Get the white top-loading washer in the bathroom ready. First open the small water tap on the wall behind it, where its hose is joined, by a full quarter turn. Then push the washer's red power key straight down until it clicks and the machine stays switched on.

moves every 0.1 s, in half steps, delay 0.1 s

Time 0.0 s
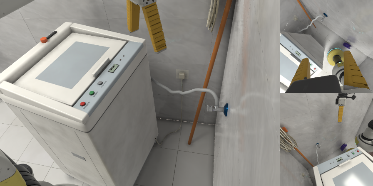C545 R488588389500600500551500414111e416526304

hold
R505512504501502498500
R513528509502504494493
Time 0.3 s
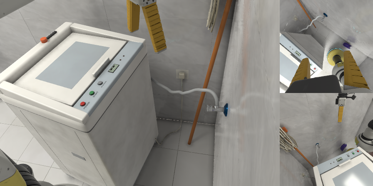C545 R488589389500600501550500414111e416526304

R523550516501506488500
R532568523502510484487
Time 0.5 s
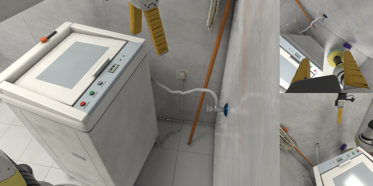C545 R489592390503600501549499413111e416526304

R540582526504512481500
R543590529505512479494
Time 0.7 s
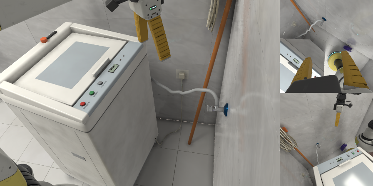C545 R494602394511599502545497411098e418526306

R543594529506512477500
R544592532505512479494
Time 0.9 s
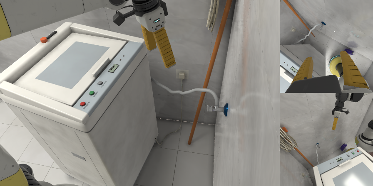C545 R499613397519598503540495409093e420527309

R545592530505514479500
R545592530505514479494
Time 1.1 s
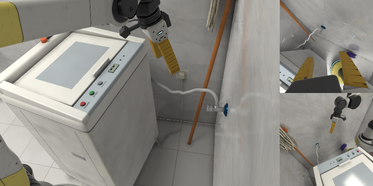C545 R504622400526597504535494407087e423528314

R545594530506514477500
R542592530505512476493
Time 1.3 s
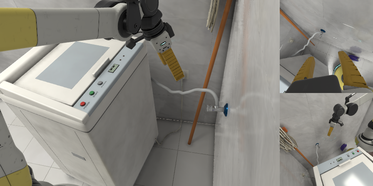C545 R508633404534594504530494405082e427530319

R542592530504512478500
R544594532505514479494
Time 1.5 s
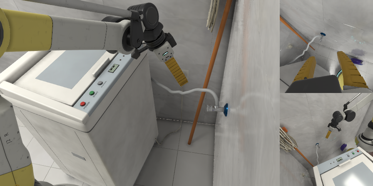C545 R512640406540592504526493404075e429531323

R545594530505514479500
R543592529505512479494
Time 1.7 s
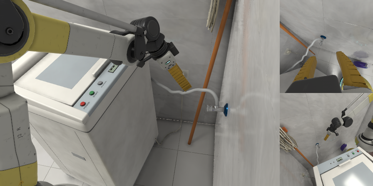C545 R516650409547588504521493402070e434535330

R542592530505512479500
R545592530505514479493
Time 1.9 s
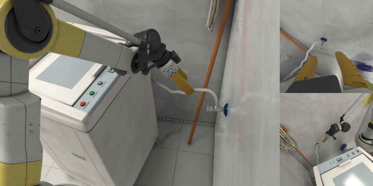C545 R522663413556583503514494401065e441544343

R545592530504514481500
R543594529502512480494
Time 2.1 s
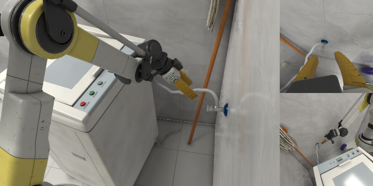C545 R526670416560580502510495401059e443548347

R542594530504512478500
R542592530505514479494
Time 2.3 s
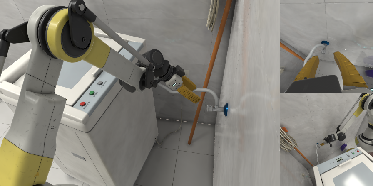C545 R532682420568573500504496400054e450562360

R541588529504512481500
R539582525504512481497
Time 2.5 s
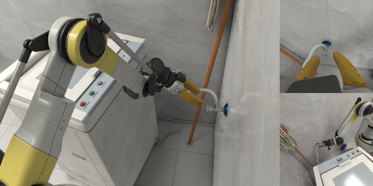C545 R535690422572570498500497400049e451567363

R529566521503510485500
R523552516503506490500
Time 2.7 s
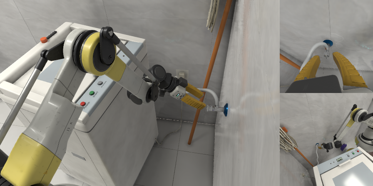C545 R540700425577564495495499400046e455583371

R513530509502504494500
R505512504
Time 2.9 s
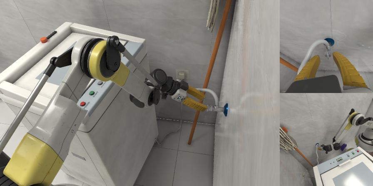C545 R541703426579562494493500400046e456588372

hold
hold
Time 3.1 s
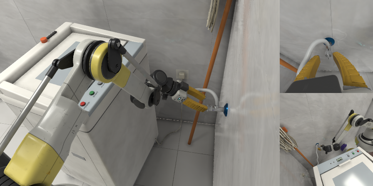C545 R541704427579562494493500400046e456588373

R504502498499500494500
R511508495499500487500
R516514494498500482500
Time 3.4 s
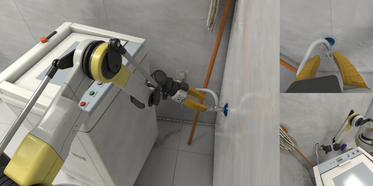C545 R542704426579561494493500400046e456589373

R519516491498500476500
R519516491498502476500
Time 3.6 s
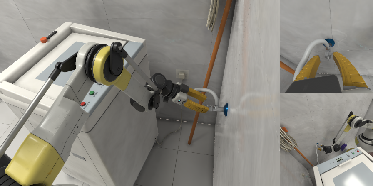C545 R543705426583555494493500400046e456593374

R519516491498502476493
R516514494497500480500
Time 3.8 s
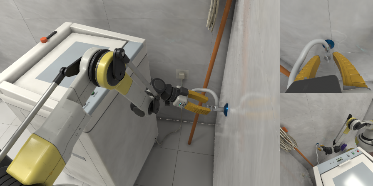C545 R545707425588548493493500400046e457598375

R511510495498500486500
R505504496
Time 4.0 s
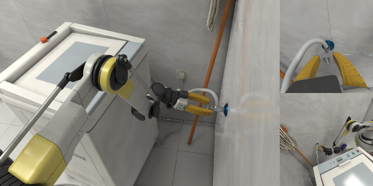C545 R547709424591541493493500400046e457604376

hold
R500500500501500498500
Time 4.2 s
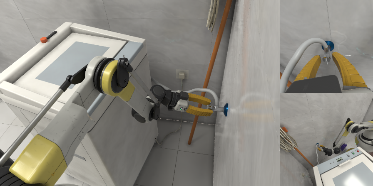C545 R548709424592538493492500400040e457606377

R500500500501500498479
hold
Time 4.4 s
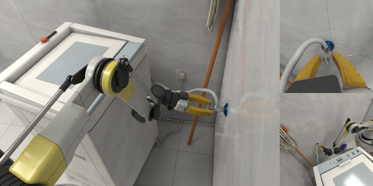C545 R548709424593537493492500400036e457606377

R501500498
hold
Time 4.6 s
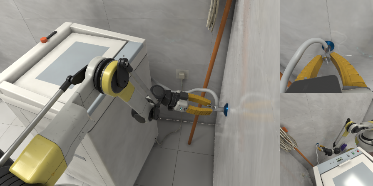C545 R548709424593537493492500400028e457606377

R502502497486494502500
R502502497460484504500
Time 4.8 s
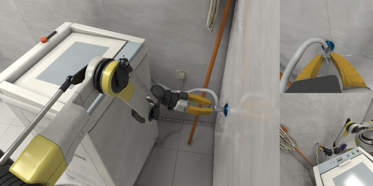C545 R548709424593537493493499400028e457606377

R502502497434474507490
R502500497413466509500
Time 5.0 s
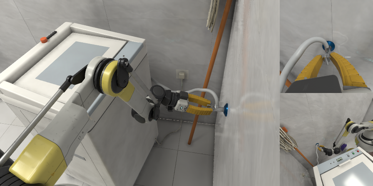C545 R548709424593537493500482402028e457606377

R502500497400460509500
R504500498394458510500
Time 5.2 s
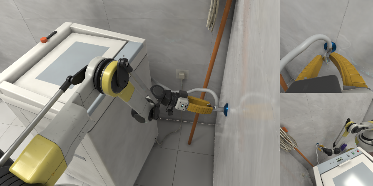C545 R547709424592537493513451414028e457606377

R505498496396458511500
R507498497396458511500
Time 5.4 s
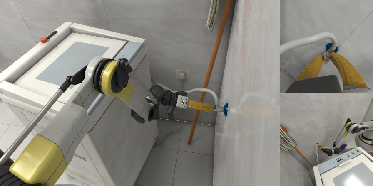C545 R547709424592537493526424441026e457606377

R508498496397458510500
R510500497401460508504
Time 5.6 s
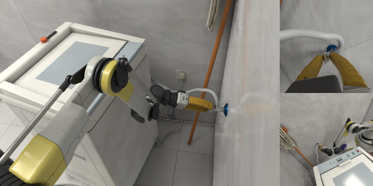C545 R547709424592538493536409477025e457606377

R510500497427470506500
R511498495462486502500
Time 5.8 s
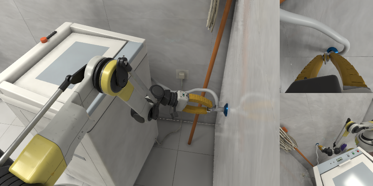C545 R547709424592538493539409512026e457606377

hold
R511498498497498498504
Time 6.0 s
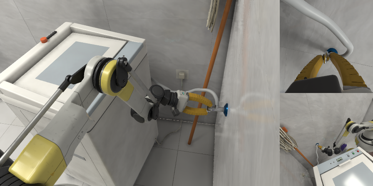C545 R547709424592538492539410522025e457606377

hold
hold
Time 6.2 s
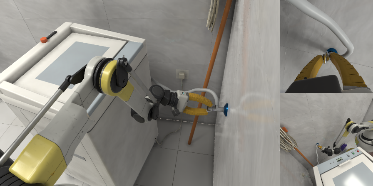C545 R547709424592538493539410522025e457606377

hold
R511498498498500499521
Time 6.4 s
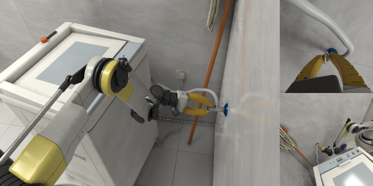C545 R547709424592538493538410522025e457606377

hold
hold
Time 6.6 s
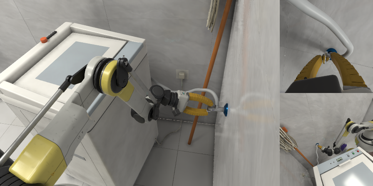C545 R548709424592537492538410523041e457606377

hold
R496500502501500506500
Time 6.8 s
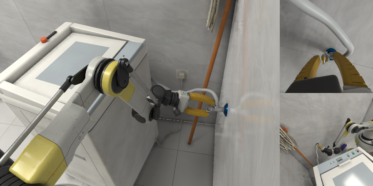C545 R548709424592537492538410523047e458606377

R489500505502500511500
R480498508502500521500
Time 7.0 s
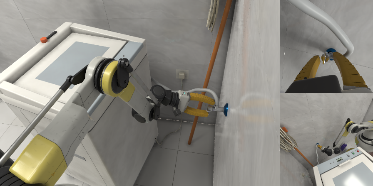C545 R548709424592539492539411523047e457605377

R471496509502500528500
R456482503504500532500
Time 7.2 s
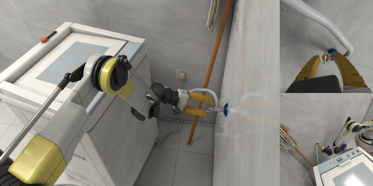C545 R545709425588547493547415522047e457599376

R437458492505502533500
R424438480505502533500
